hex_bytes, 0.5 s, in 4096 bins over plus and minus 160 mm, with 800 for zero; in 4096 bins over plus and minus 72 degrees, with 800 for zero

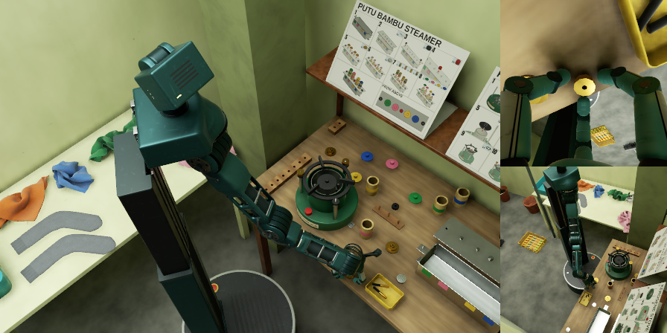R 180 1632 746, 0 100 0, -33 0 -94, 39, tips 0 -28 152, 24 14 152, -24 14 152. Base. Camera 1648, -8 79 61, 99 11 0

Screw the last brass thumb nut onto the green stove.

800800800800800800E088008997E875F7A87DD89C7AD7D7800800800
